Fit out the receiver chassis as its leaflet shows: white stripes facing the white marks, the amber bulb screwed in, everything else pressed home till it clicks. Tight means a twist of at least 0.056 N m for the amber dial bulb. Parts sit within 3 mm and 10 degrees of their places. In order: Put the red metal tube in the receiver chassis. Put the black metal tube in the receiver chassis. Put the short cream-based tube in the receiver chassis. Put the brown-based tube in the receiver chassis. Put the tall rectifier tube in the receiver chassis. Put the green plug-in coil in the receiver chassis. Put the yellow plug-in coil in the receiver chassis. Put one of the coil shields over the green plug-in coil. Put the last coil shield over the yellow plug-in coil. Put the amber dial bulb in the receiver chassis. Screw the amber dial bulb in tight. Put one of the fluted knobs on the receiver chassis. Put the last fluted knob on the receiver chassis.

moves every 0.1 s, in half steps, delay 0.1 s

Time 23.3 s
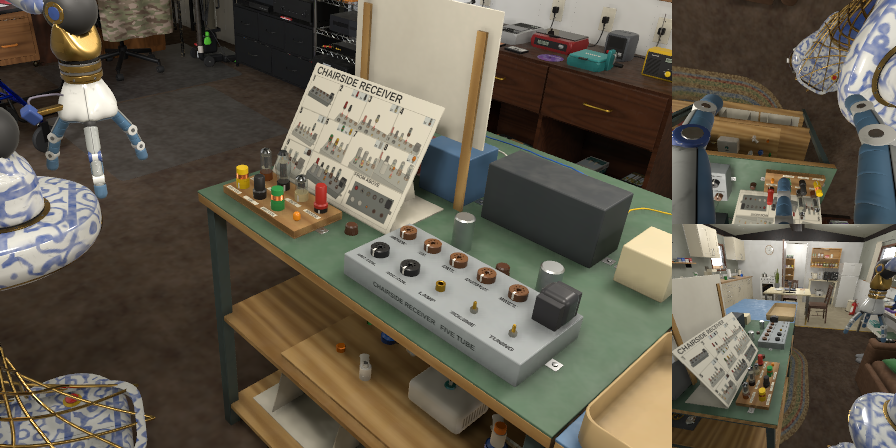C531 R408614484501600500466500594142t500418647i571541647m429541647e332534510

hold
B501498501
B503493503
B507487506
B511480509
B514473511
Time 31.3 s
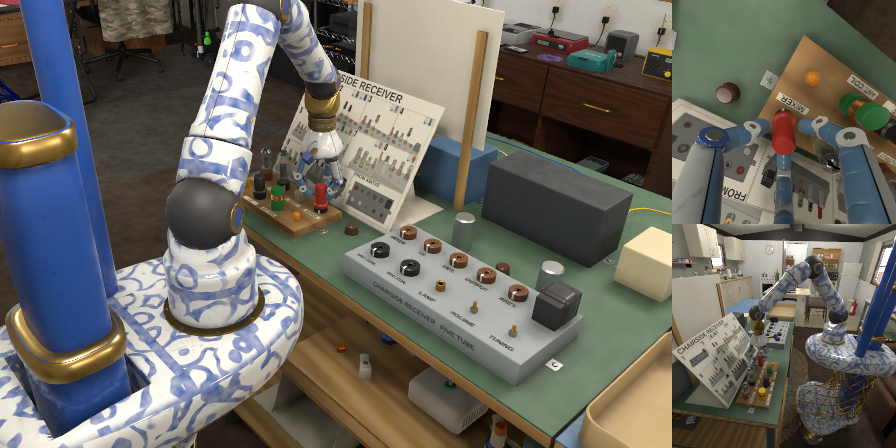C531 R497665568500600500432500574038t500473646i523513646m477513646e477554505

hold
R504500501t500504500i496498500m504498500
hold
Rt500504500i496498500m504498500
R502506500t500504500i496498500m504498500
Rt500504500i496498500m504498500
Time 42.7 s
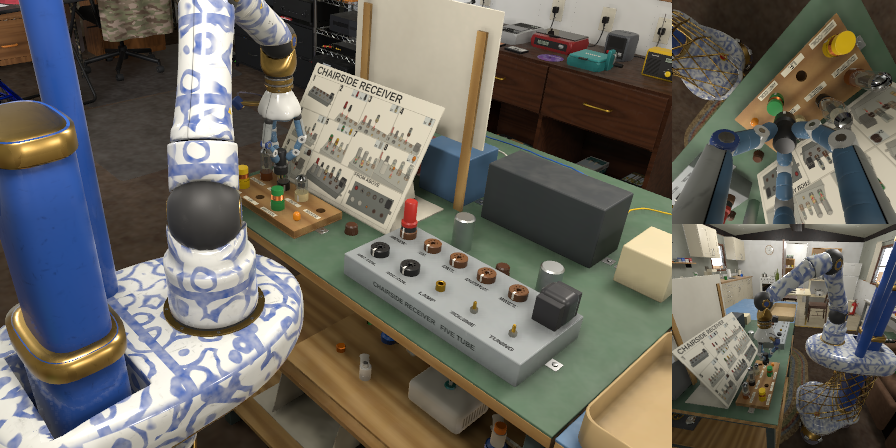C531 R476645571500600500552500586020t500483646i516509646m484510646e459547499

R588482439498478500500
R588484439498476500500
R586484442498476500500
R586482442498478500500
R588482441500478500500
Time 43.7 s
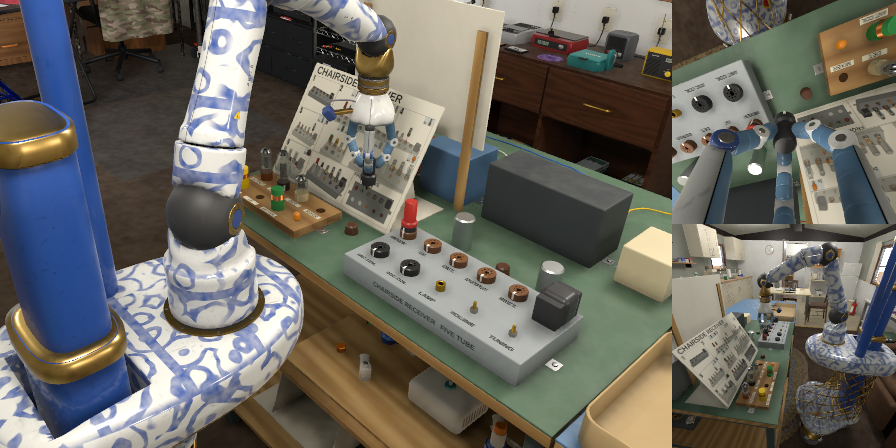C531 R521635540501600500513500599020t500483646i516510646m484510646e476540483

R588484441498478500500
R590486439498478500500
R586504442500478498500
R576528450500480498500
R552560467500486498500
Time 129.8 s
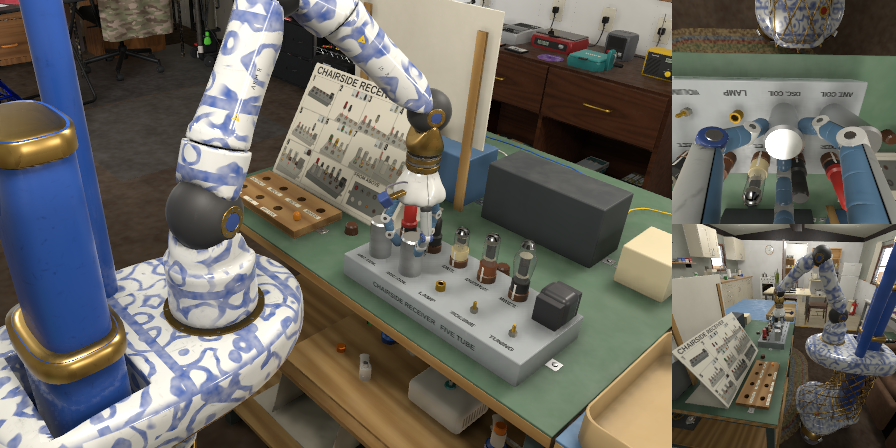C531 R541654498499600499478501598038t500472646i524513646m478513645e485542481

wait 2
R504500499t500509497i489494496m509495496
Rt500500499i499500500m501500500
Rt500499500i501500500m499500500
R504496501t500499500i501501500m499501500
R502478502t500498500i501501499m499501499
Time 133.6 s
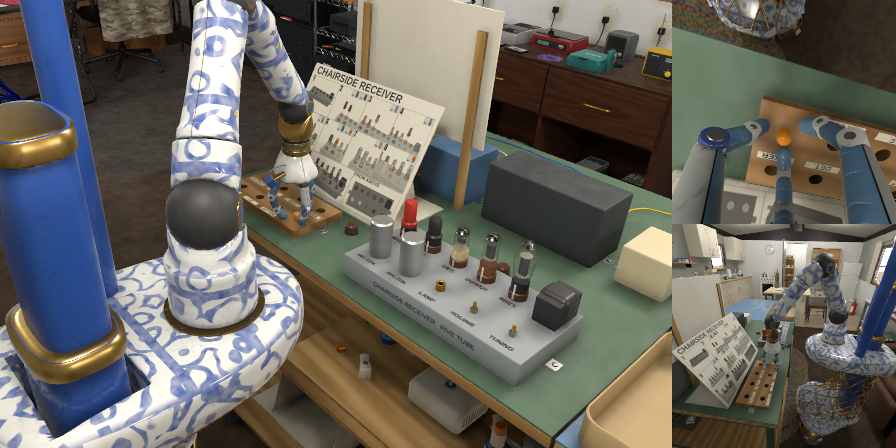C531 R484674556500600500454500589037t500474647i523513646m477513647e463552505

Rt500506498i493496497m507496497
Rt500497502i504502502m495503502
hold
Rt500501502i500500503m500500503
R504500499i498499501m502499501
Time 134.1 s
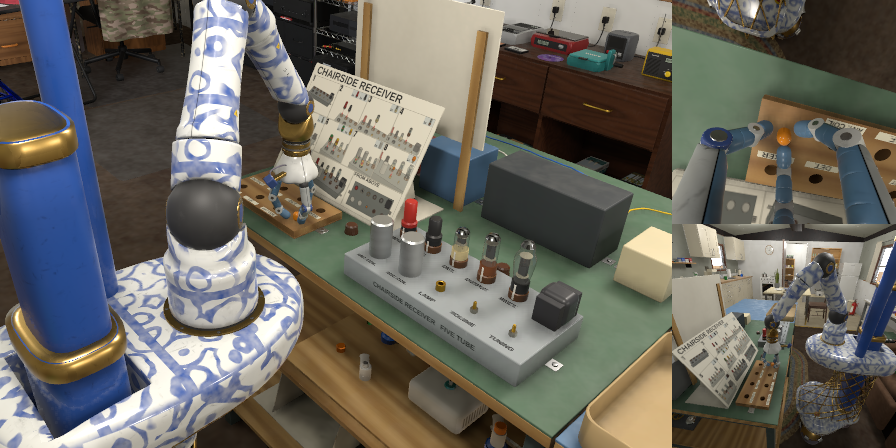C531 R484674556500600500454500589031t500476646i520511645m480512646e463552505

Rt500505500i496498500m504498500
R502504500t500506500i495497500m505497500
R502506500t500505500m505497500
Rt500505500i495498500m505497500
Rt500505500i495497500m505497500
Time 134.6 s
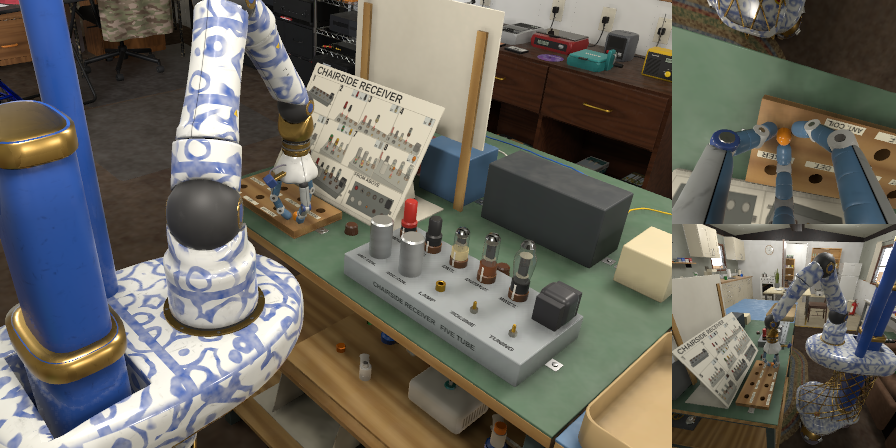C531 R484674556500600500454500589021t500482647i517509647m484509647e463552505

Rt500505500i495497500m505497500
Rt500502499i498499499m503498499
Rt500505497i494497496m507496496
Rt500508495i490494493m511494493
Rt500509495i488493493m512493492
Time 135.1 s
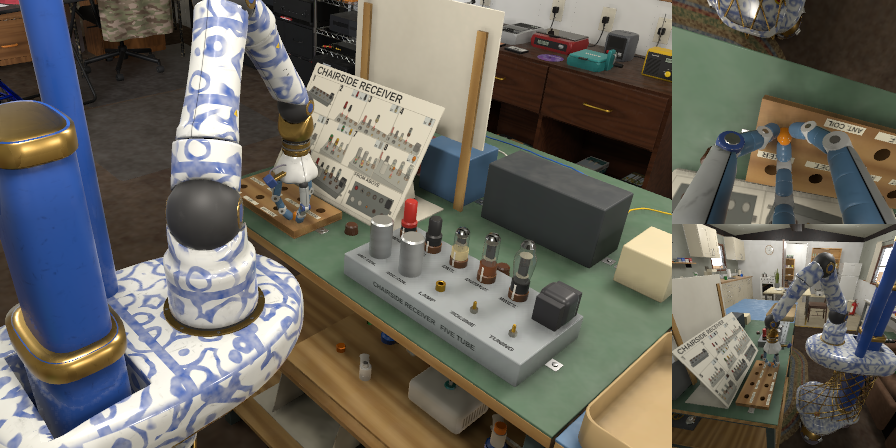C531 R484674556500600500454500589013t500486647i513508647m488507648e463552505

Ri489494494m511493493
hold
R504496499
R504484499
R504466499
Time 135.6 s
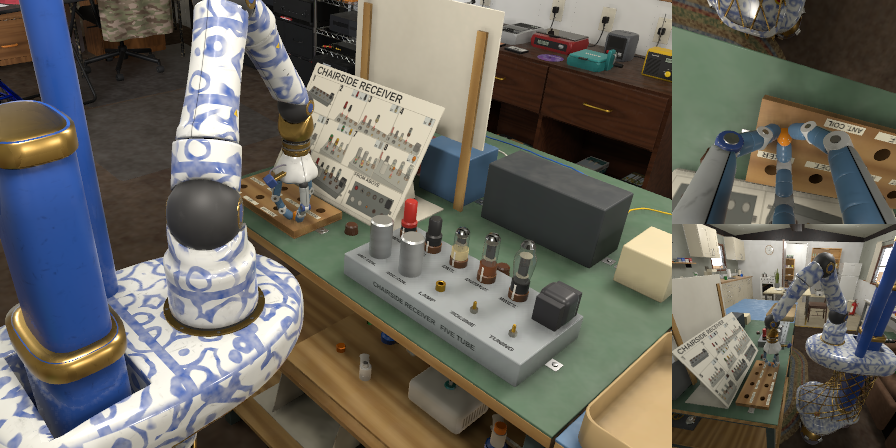C531 R484673556500600500454500589011t500487646i512507646m488507647e463551505

R502446502
R504426501
R504410499
R512408489498498500500e480472453
R528414476
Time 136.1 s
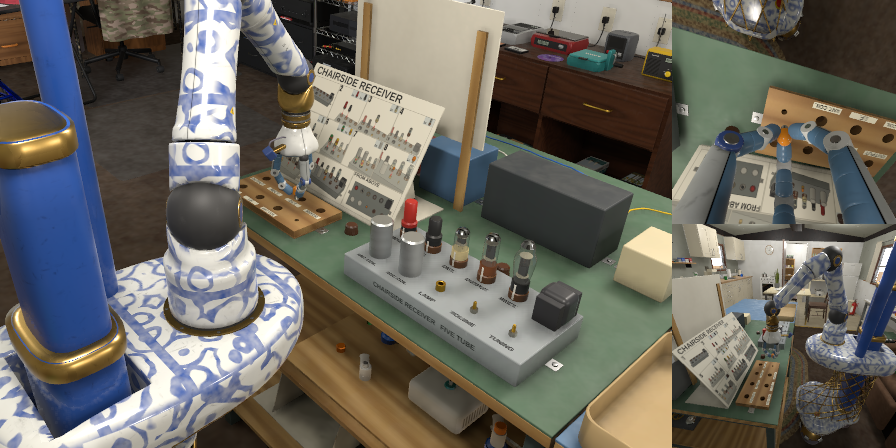C531 R484658556500600501454500589011t500487646i512507646m488507647e462544494

R547438458498496500500
R565466438498494502500
R573490428498492502500
R574500424498492500500
R574502424498494498500
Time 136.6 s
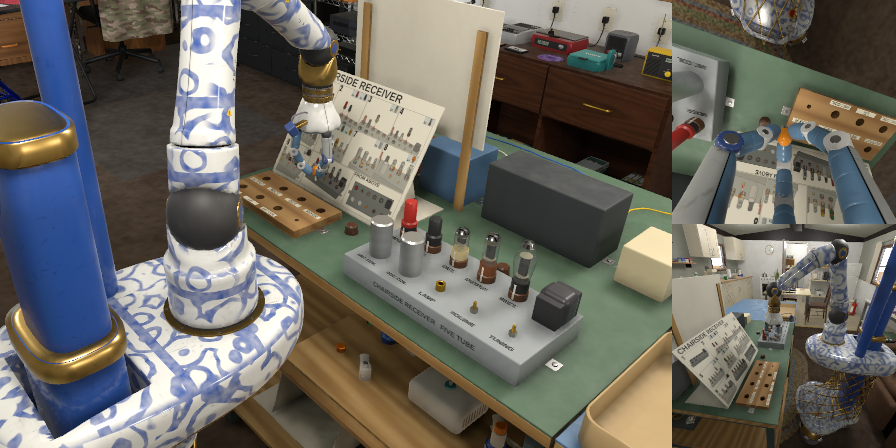C531 R497641543500600501450499587011t500487646i512507646m488507647e465538480

R575502426498494498500
R575502426498492500500
R575502426498492500500
R575502426498494500500
R575504426498494500500
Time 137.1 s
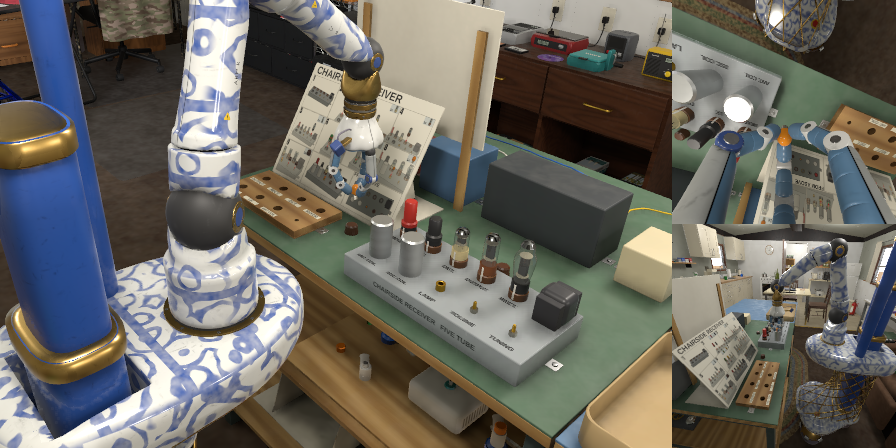C531 R517640522500600500444500583011t500487646i512507646m488507646e470536473

R575504426500492498500
R575502426500492498500
R575502426498494500500e507500496
R575502426498494500500
R573508428498492498500
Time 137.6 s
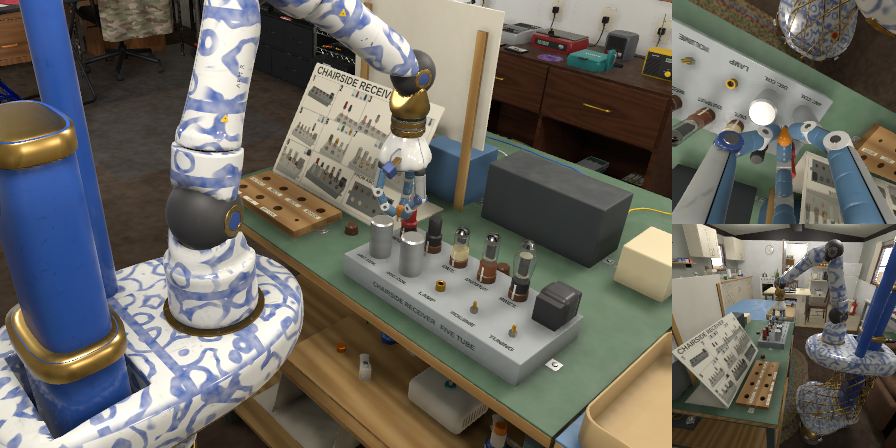C531 R537640501500600500439500579011t500487646i512507646m488507647e476537472

R573518426498494498500
R561540441498496500500
R541570463500496500500
R521576483
R509562494
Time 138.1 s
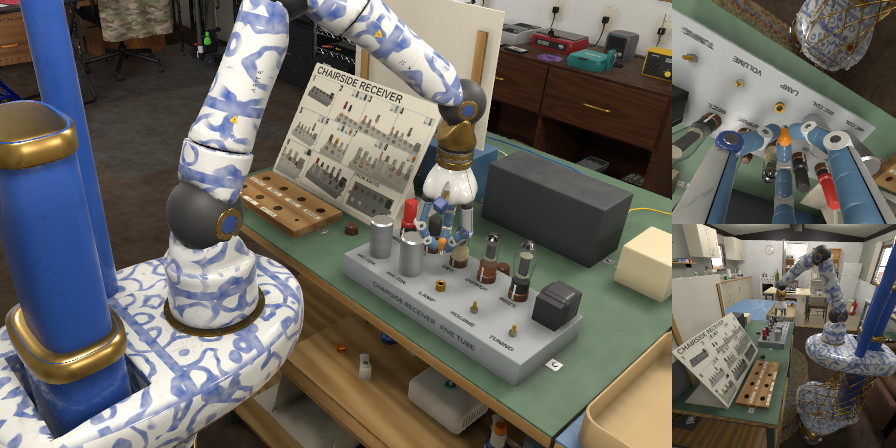C531 R553649485500600499434500575011t500487646i512507646m488507646e490542477

R502540500
R502520500
hold
R504504501
hold
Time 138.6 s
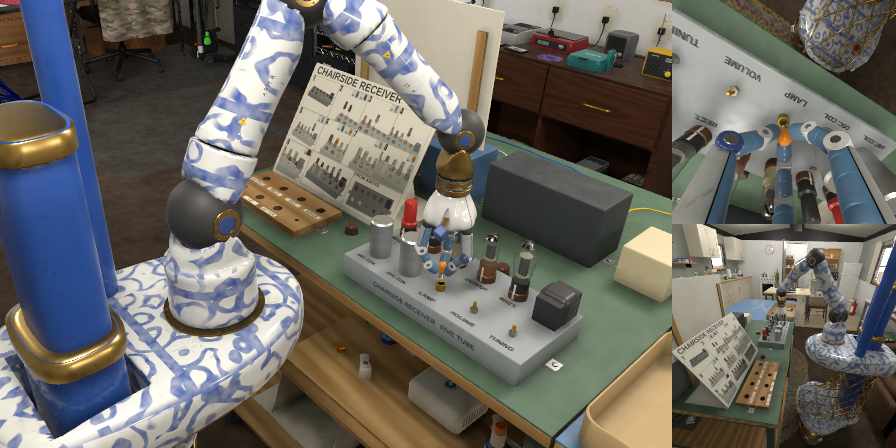C531 R553658484501600499434501575011t500487646i512507646m488507646e494545479

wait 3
R505510497
R505516495502500500500
R505518497
R506516499
R504512501
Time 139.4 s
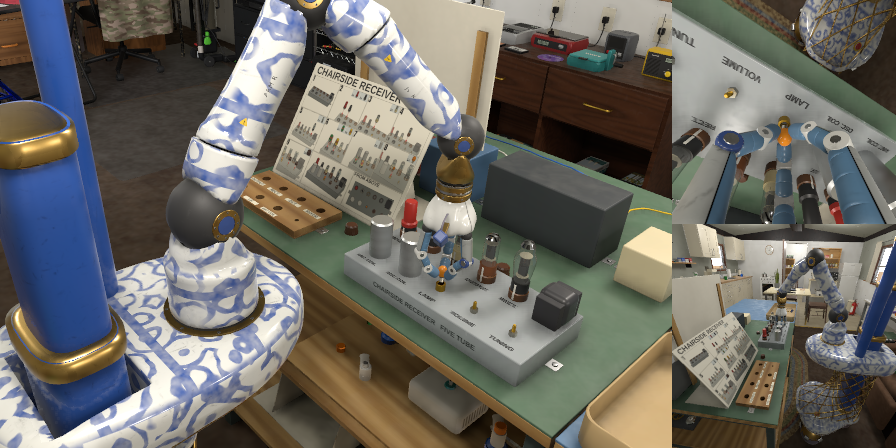C531 R554660483501600500434500575011t500487646i512507646m488507646e495545479

R504512499
R504510499
R504510499
hold
hold
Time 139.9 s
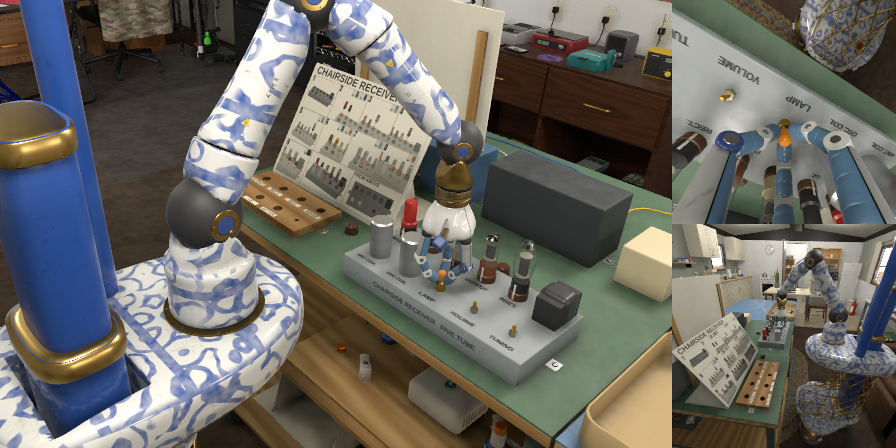C531 R554662483501600500434501575011t500487646i512507646m488507646e496546480

R504506501500530500500e476492513
R504506499500554502500
R506506499510544508500
R505506497522524516500
R505508495526516519500
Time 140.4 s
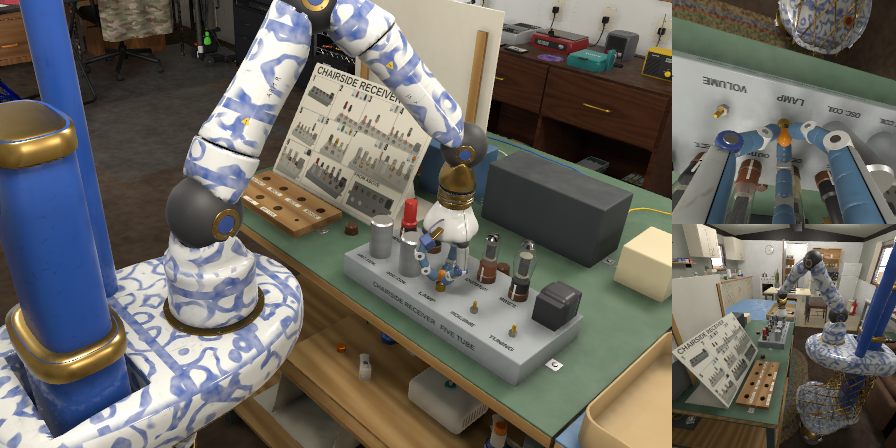C531 R554662483499600503456496590011t500487646i513507646m488507646e497547481

R505508497526520519500
R504506499512550518500
R504506501498584521500e485498517
R502506502490600522500
R502506502488600523500
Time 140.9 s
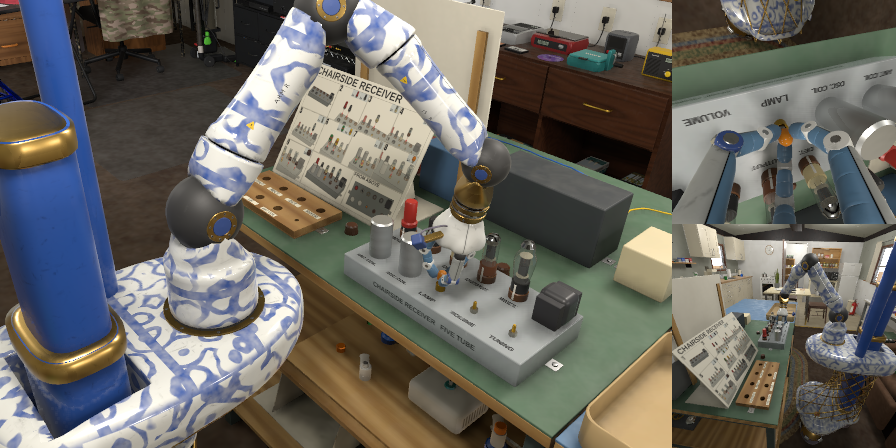C531 R554662483489597521508480598011t500488645i513507647m489508646e504550478

R502506502488602523500
R505506503488600523500t500507498i487494493m510492495e475498529
R505506503488600523500
R505506503488600523500
R504506501488602523500e476502533
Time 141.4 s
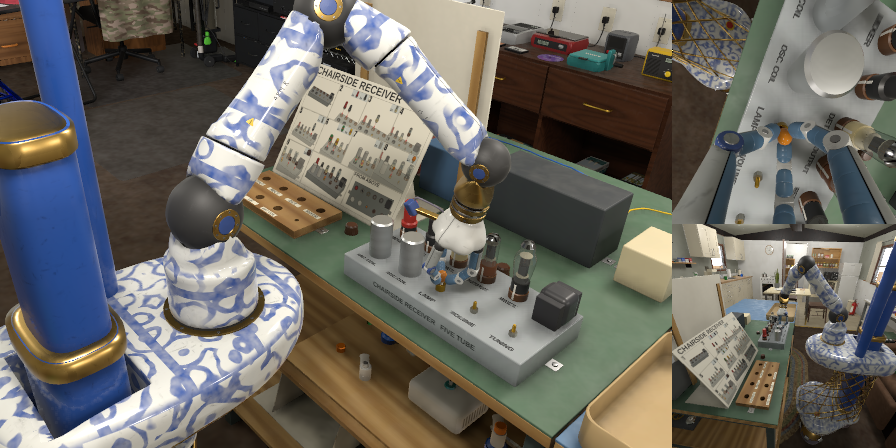C531 R554662483488597521587500549012t500486647i513506647m489507646e503553486

R502506502488602523500m509494495
R503506504488600523500t500509495
R504506501488600523500
R504506501488600521500e475508536
R505506503488602521500i488496494m508493496
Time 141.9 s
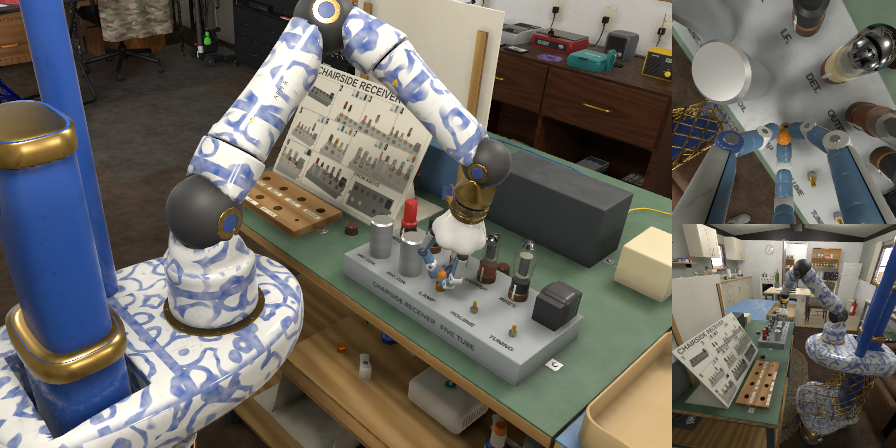C531 R554662483488597521588520457012t500485647i513506646m489506645e503557494

R505506503488602523500
R504506501488600523500e476512533
R504506501488600523500
R504504501488600523500t500511495i491496496m510495495
R504504501488600523500e474514534
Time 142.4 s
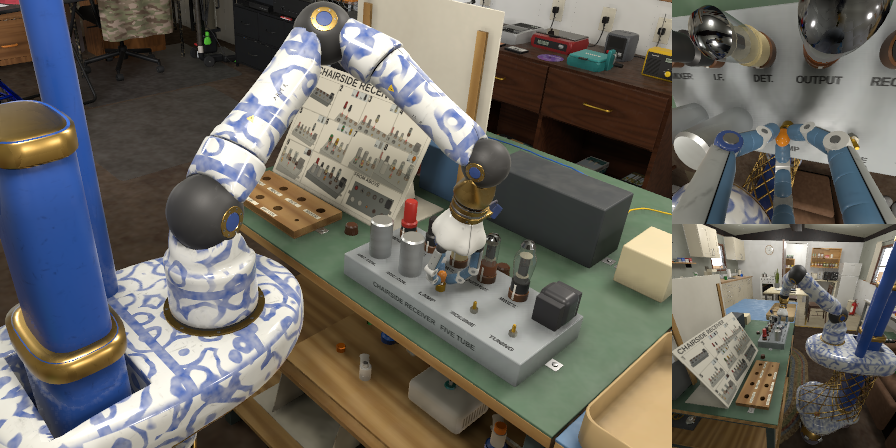C531 R554662483489597521520523405012t500485647i511506645m487506646e502564502

R502504502488600523500
R504506501488600523500m511493494
R504506501488600523500e476516533
R504504501486600523500
R504504501488594521500
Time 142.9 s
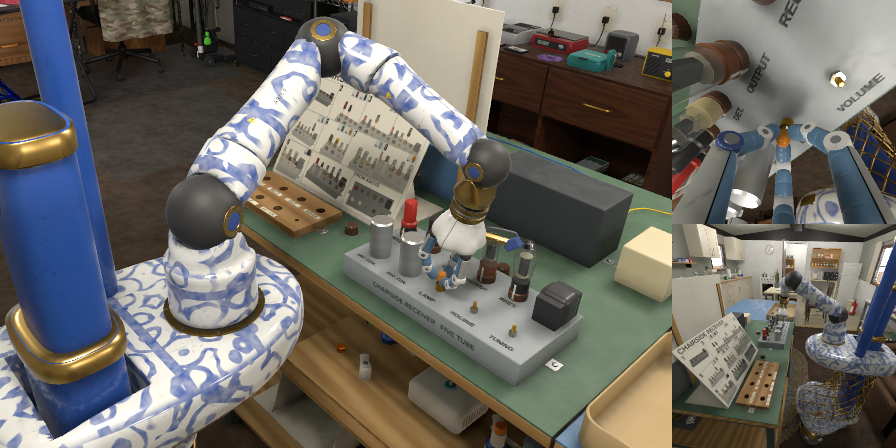C531 R554662483488597521423505436012t500487647i511507645m487507647e502571509

R504506501493558514500
Rt500508496m512491493
R502504502500502502500
R502504502
R504504501500500500500t500506497i493496497m509493494
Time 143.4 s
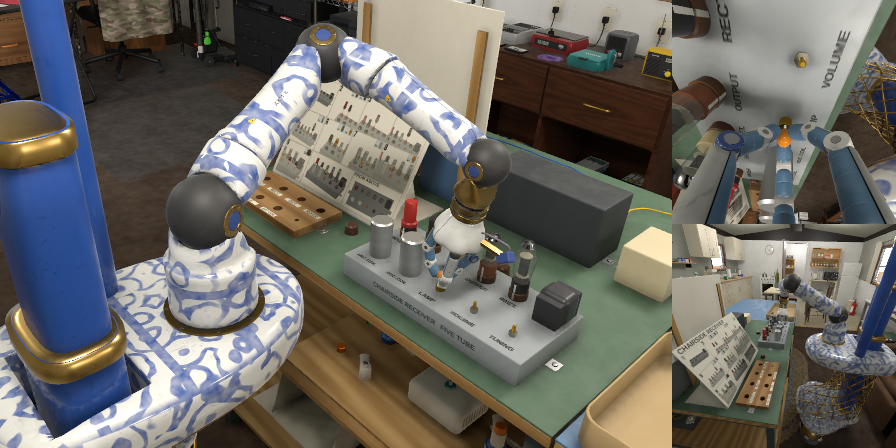C531 R554662483488597521406496467012t500487646i512507645m487507647e502574511

R504504501500504502500t500502499i498499499m503498498
R504504501500506502500t500499500i500501500m499500500
R504506501502486498500t500499500i501501500m499501500e476492511
R502506502504460491500t500498500i501501500m498501500
R504504501509430486500t500498500i502501500m498501500
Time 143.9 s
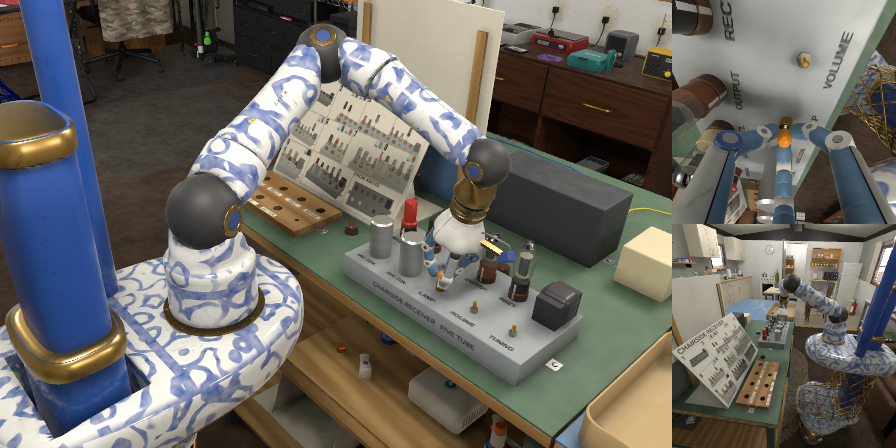C531 R554662483488597521406496465015t500486646i513508646m486508648e502574511

R504502499512406481500t500496500i503501500m496502500e477464488
R504504499512398479500
R504504499512396477500
R506502499514394477500t500499500m499501499e474460483
R504502501514396477500t500499500m500500499
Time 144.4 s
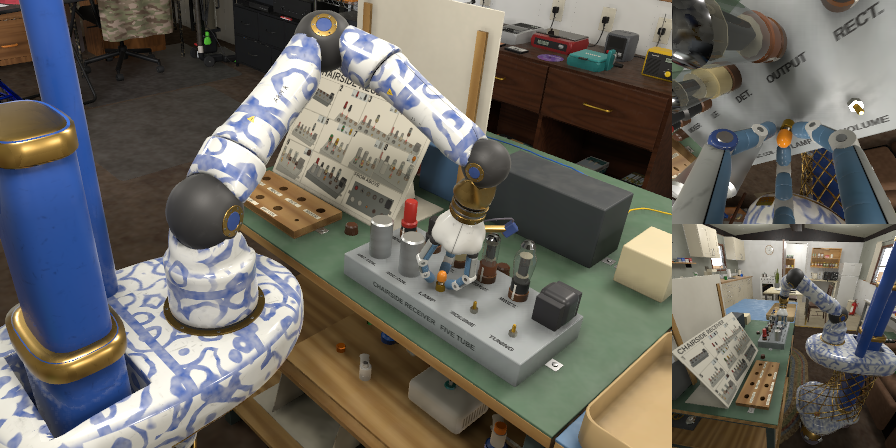C531 R554663483488597521476517405023t500481646i516510646m482510648e502568506

R504504501514396479500
R504504499514394479500i501500501e477460476
R506502499512394477500
R504502501512396477500
R504502499514396477500e478462474
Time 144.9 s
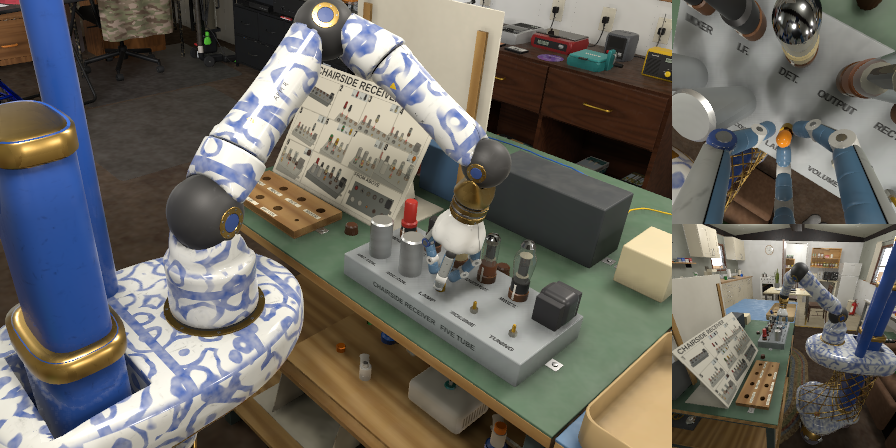C531 R554663483488597521571523433024t500480646i517510647m482510647e502561498

R504504499514396479500
R504504501512396479500
R504502501512396477500
R504502501514398477500e478470472
R504502499514394479500
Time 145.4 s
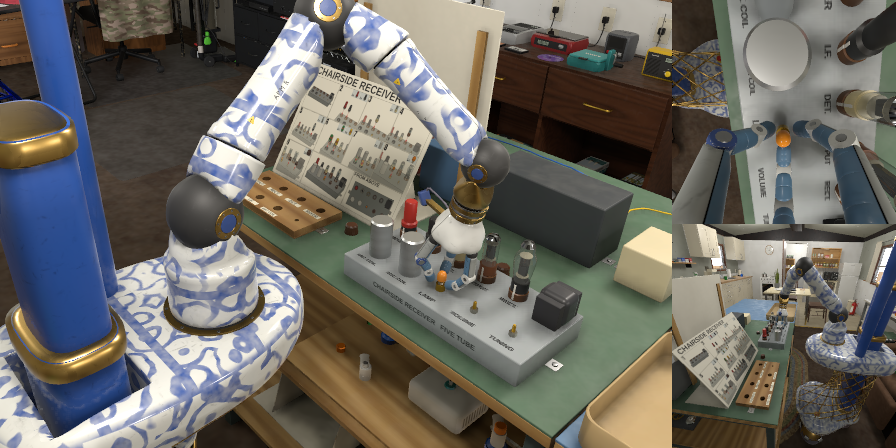C531 R554662484489597521596506526024t500480646i517510647m482510647e503555490

R506504499512396479500
R506504499512396477500
R504502501514398477500e478474472
R504502501514398479500
R504502499512396479500
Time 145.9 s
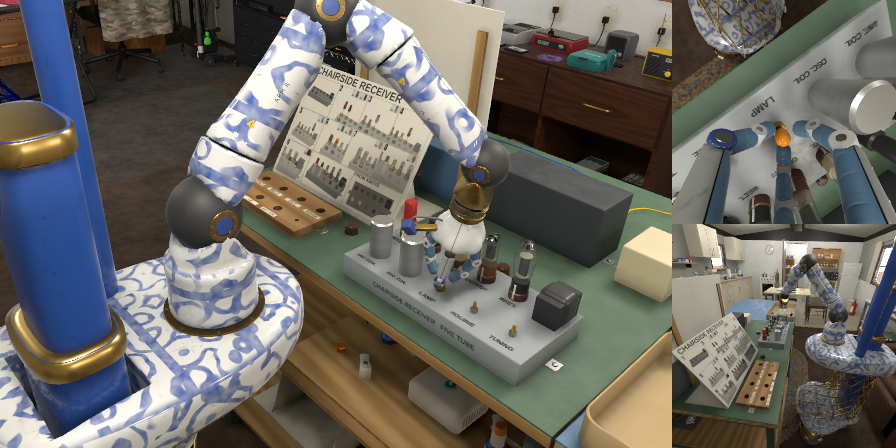C531 R554663484488597521528483594024t500480646i517510647m482510647e504551482

R504502499512396477500
R504504501514396477500
R504504501512404479500e481480479
R504504499508440488500
hold
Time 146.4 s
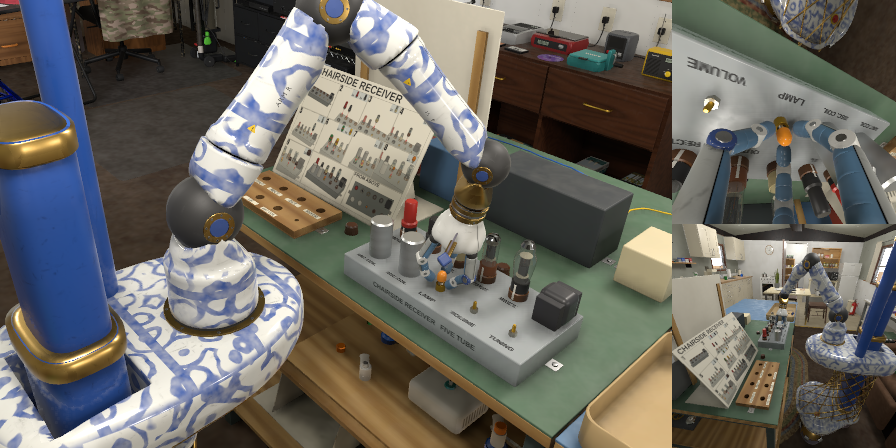C531 R554663484488597521443476578024t500480646i517510647m482510647e505549474

R504502499500498500500
hold
R504502499500500500500t500502500i497498500m503499500
R504502497500496498500t500505500i495497500m504498500
R504502497502492498500i495497500m504498500
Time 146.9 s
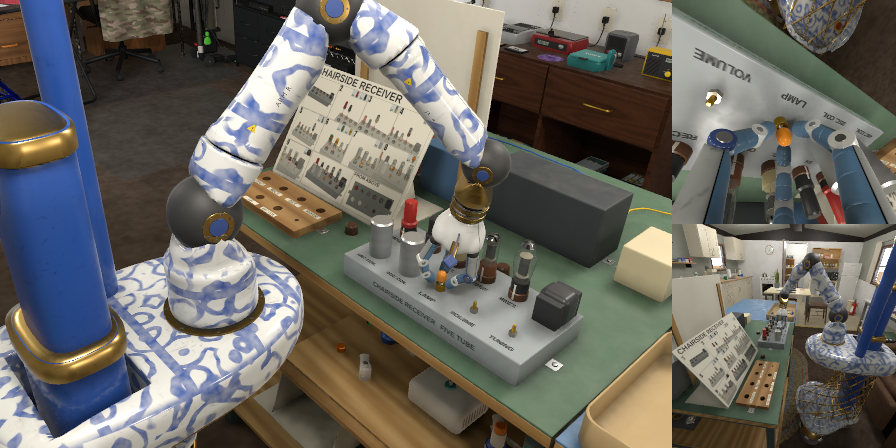C531 R554662483488597521435476572023t500481646i517510647m483510647e505549474

Rt500505500i495497500m504497500
R504504499500502502500t500499500i495497500m504497500
R504504499498506502500t500499500i499499499m505497500
R504504499496514503500t500504498i495497497m504498498
R504504501494546509500t500508497i491495495m508496495
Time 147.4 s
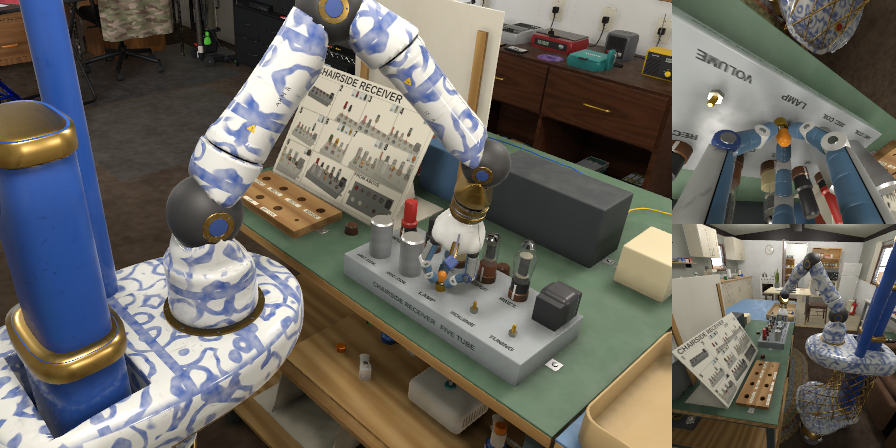C531 R554662483488597521435477572015t500483647i513507648m487507648e505549473

R504504499489582518500t500509497i488494494m510495494
R504504499488596521500t500507497i489495494m508495495
R504504499488598521500t500508497i489494494m509494495e475494528
R504504499488600523500t500508496i487494493m509494494
R504502501488600523500t500509496m510493494
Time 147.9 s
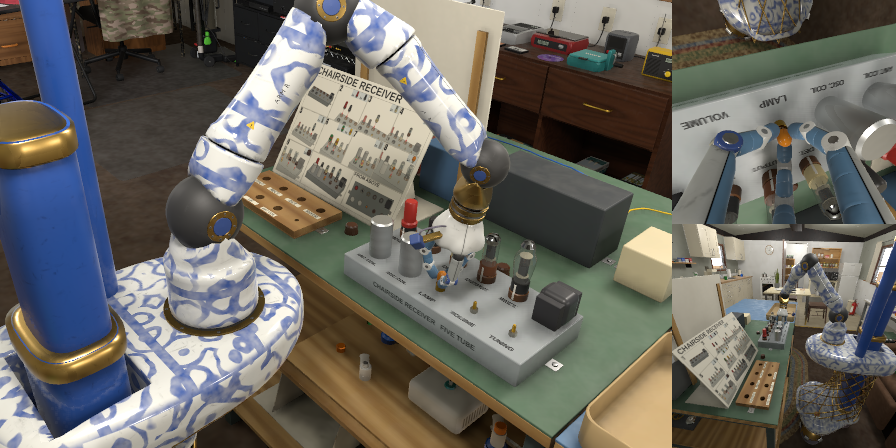C531 R554662483489597521510480597012t500486647i512507647m488507646e504550479

R502502500488600523500m509494495
R502502500488598521500e473498530
R504504501486598523500
R504504501486598523500
R502504500488600523500
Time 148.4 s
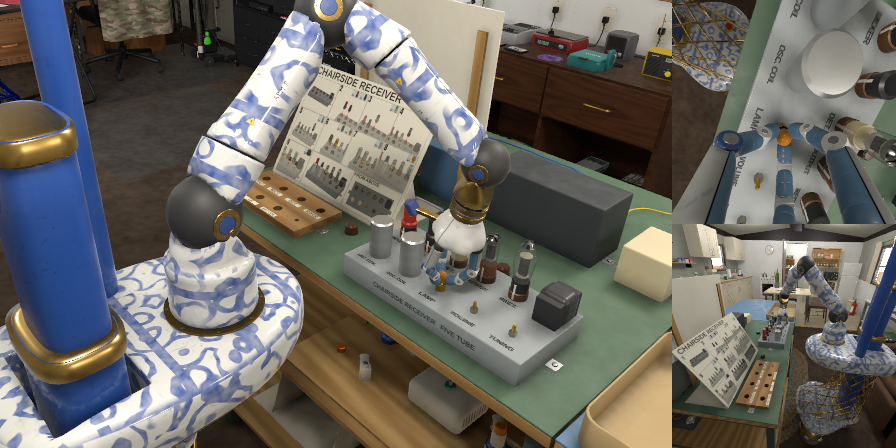C531 R554662483488597521583498556012t500486647i512507647m489507646e503553486

R502504500488600521500e474502532
R502504502488598521500i486494492m508494496
R502504502488600523500
R502504502488600523500e476508533
R504504501488598523500
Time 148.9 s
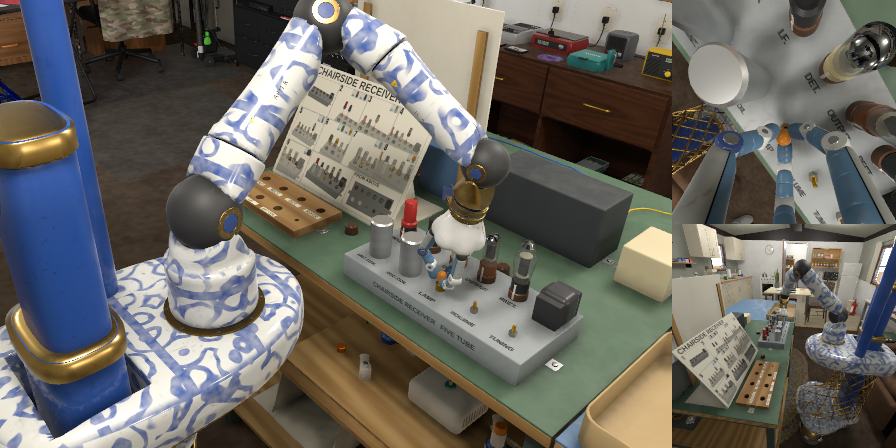C531 R554662483489597521587520455012t500486647i512506647m489508646e502558494

R502504502488598523500
R502504500488600523500e474510534
R502504500488598521500
R502504502488598523500
R502504502488598523500e476514531
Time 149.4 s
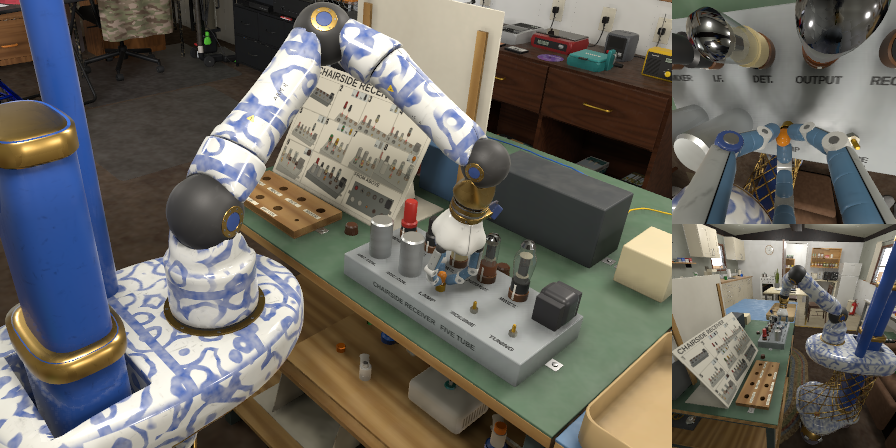C531 R554662483489597521509522403012t500486647i511507646m488508646e502564502

R502506502488598523500t500509495i488495494m509493495
R500506502488600523500
R502506502488598523500e474516534
R502504502488598523500
R503504504488592521500
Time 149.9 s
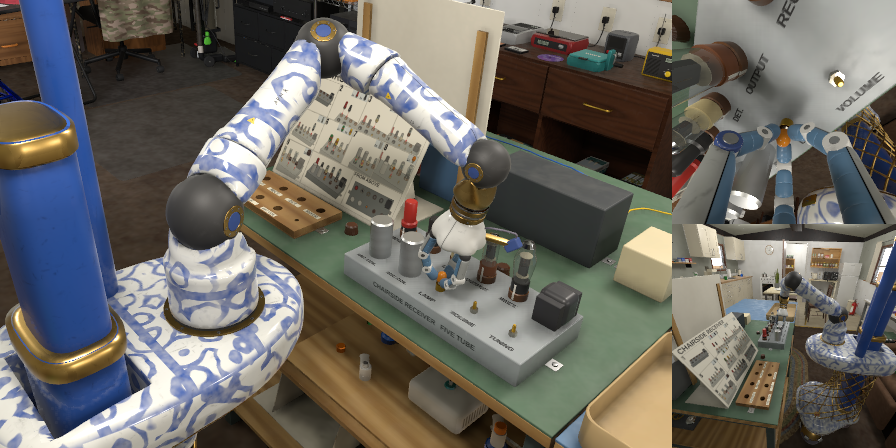C531 R554663483489597521423505436012t500487646i511507646m487508647e502571509

R503506504493558514500
Rm511492494
hold
hold
R503504504500504502500t500504498i494497497m505496497
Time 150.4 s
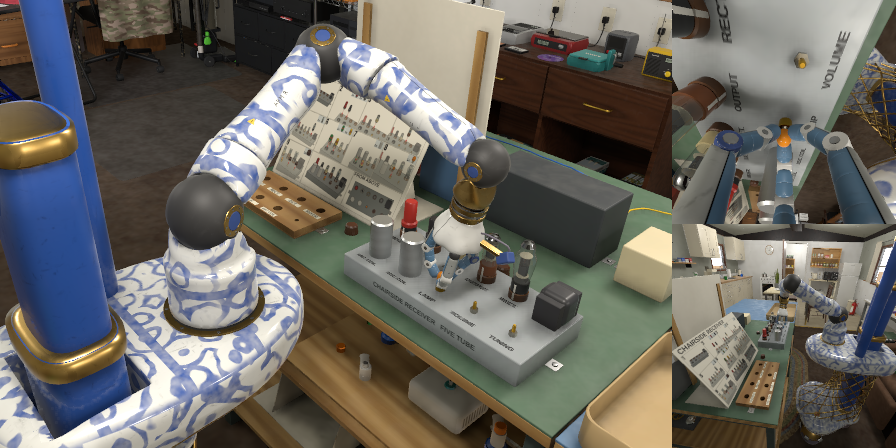C531 R554663483489597520406496467012t500487646i511507646m487508647e502574511

R503504504500506502500t500501500i499500500m499500500
R502506502502486500500t500499500i500501500m499500500
R502506502505458493500t500498500i501501500m498501500e476484505
R502506502509428486500t500498500m498501500
R502504502512406481500t500498500i502501500m497502500
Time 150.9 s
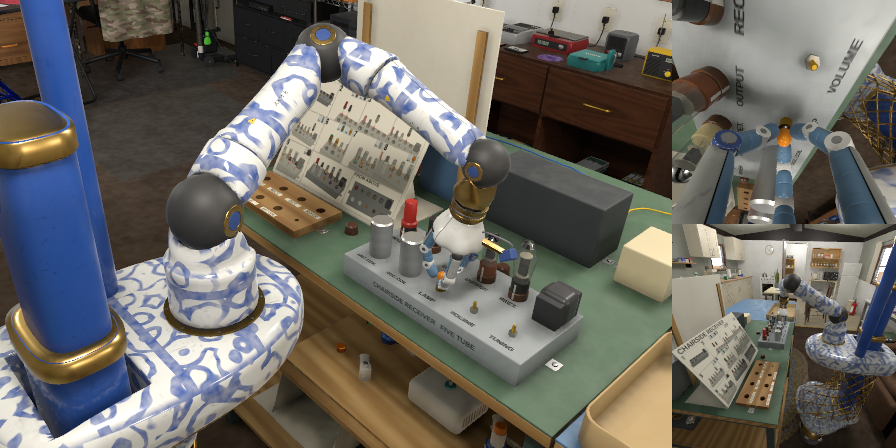C531 R554663483488597520414500449016t500485646i513509647m486509647e502574511

R504504499514398479500t500497500i503500500e475462487
R504504501514394477500t500499499i503500499
R504504501514396477500i501500499
R504502499512394477500e476460480
R504502499512396477500t500499500
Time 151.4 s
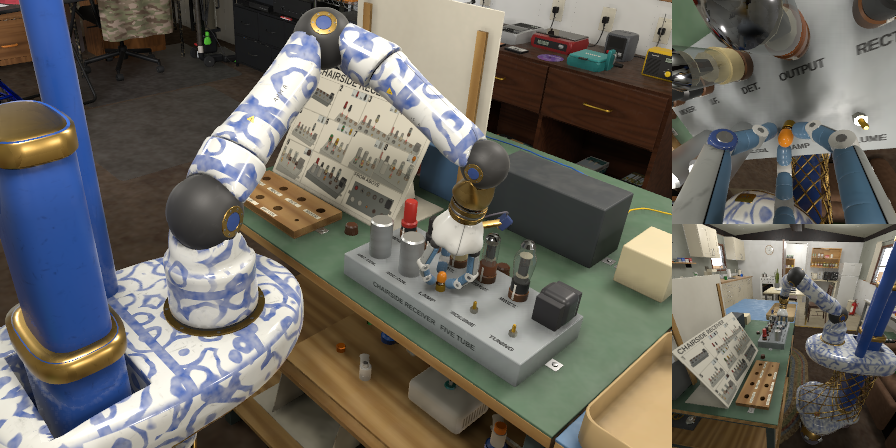C531 R553663483488597521496521402021t500483645i516510646m483510647e502566505

R504504501514396479500t500498501i501500500m499500499
R504504499514396479500m500500499e479464476
R506502499512396477500i501500501
R504502501512396477500t500499501
R504502499514394479500e478462472
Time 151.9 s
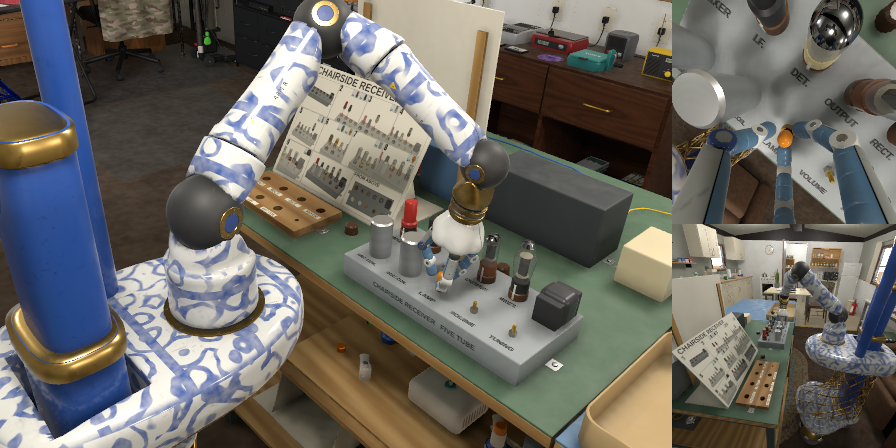C531 R553663483488597521577522440023t500481646i517510646m483510647e502560497

R504502499514396479500
R504504501514396477500
R504504499514394477500e478468470
R506502499512394477500
R506502501512398479500
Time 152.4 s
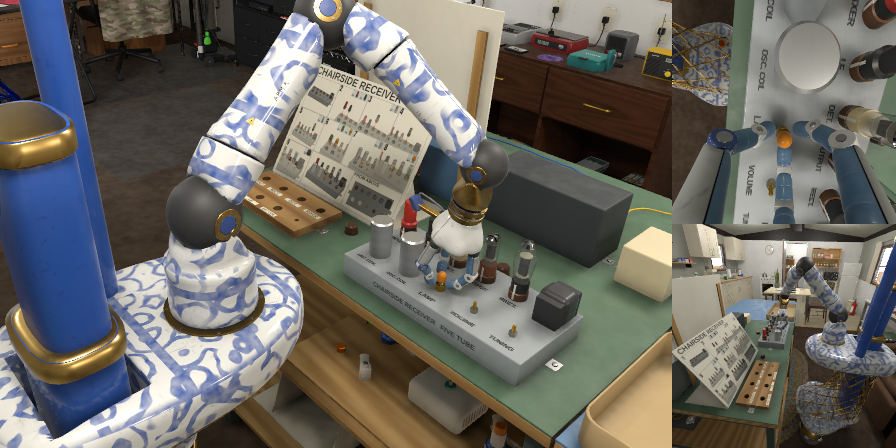C531 R553663483488597521593503537024t500480647i517510647m483510646e503554488

R504502499512396479500
R504504499514394477500e480472471
R504504499514396477500
R504502501512396477500
R504502501512396479500
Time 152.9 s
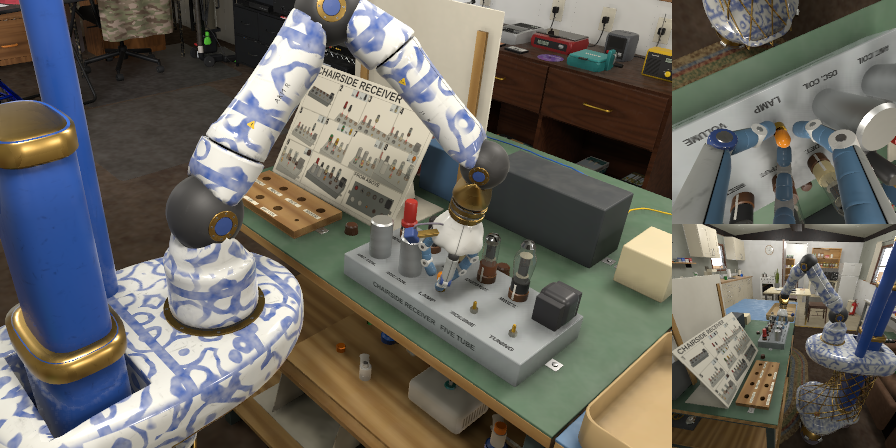C531 R553663483488597521508480598024t500480647i517510647m483510646e504551480

R504502501514396479500e481480475
R504504499512404479500
R502504500507440486500
hold
R504502499500498500500
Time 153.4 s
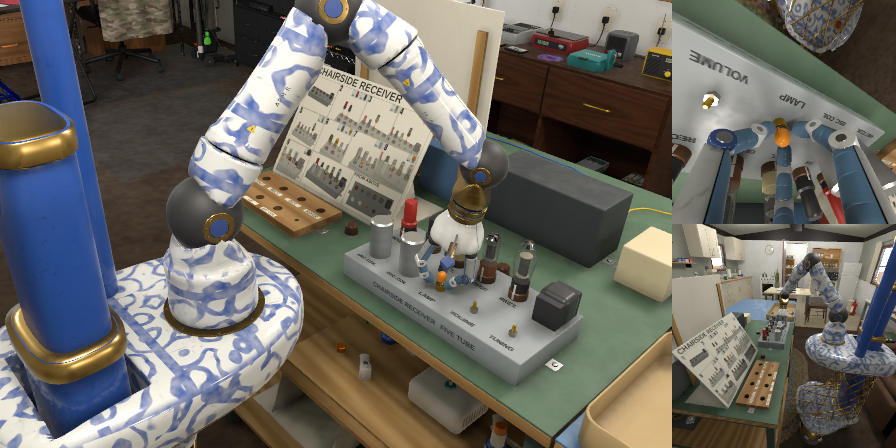C531 R553663483488597521435477573024t500480647i517510647m483510646e504549474

hold
R506504499500500500500t500503500i498498500m502498500
R506502499500494500500t500506500i496497500m504497500
R508502498502490500500i495497500
R506502499502496500500t500501500i495497500m504498500
R504502499500504500500i497498500m504498500
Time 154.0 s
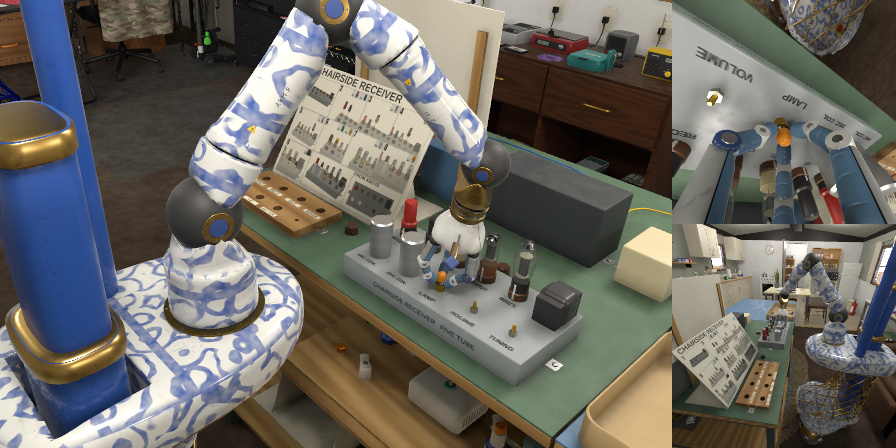C531 R554663483488597521432477570016t500484647i514508647m486508647e505549473

R504502501498506500500i500499499m502499500
R504504501496514503500t500506498i494497497m504498498
R504504499494546511500t500509496i490495494m508496495
R504504499491580518500t500511495i487493493m511494493
R504504499488596521500t500509496i488494494m509494494e475492528
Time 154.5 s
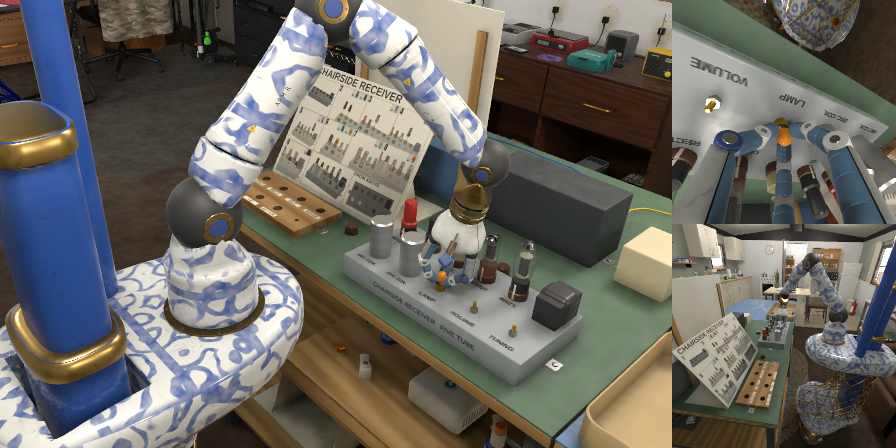C531 R554663483488597521447476581013t500485647i513507647m488507647e505549474

R504502499488598521500t500509496i487493493m509494494
R504502501488600523500
R504504499488600523500m509495495
R504504499486600523500m509495496e473496530
R502502502486600523500
